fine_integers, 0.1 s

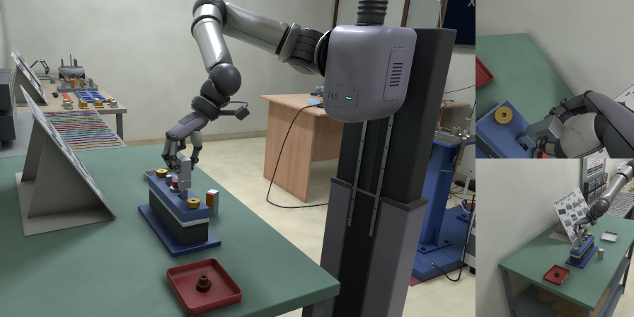R 485 -110 165, 0 0 -100, 99 -16 0, 17, tips 12 24 104, 19 54 105, 5 54 105, -8 36 47. Base. Camera 886 547 436, -61 -73 -31, -78 63 5
48498,-10995,16501,-23837,-20376,-7,1695,1244,2411,10401,1943,5361,10508,545,5372,10483,-825,3550,4737,0,0,0

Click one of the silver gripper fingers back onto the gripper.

48458,-10913,16433,-23838,-20381,-4,199,1446,4009,9872,1824,4454,10232,460,4619,10149,-822,3507,4772,-1,-2,-1
